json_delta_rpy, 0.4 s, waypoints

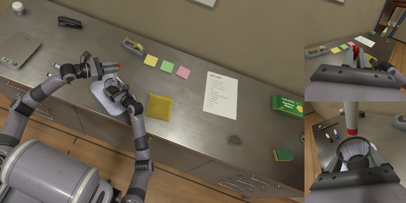R 602 47 76, 49 80 -35, 85 -53 -1, 79. L 615 36 257, 63 -76 -16, -77 -64 1, 17. Camera 87 -186 1089, 46 0 -89, 32 -93 16

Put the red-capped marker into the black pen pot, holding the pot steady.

{"right": {"position": {"x": 0.2, "y": 0.1, "z": -0.9}, "rotation": {"roll": -0.1, "pitch": 0.0, "yaw": 0.0}, "grip": 0.80}, "left": {"position": {"x": -1.6, "y": 3.2, "z": -66.4}, "rotation": {"roll": 3.0, "pitch": 2.9, "yaw": 0.1}, "grip": 0.10}}
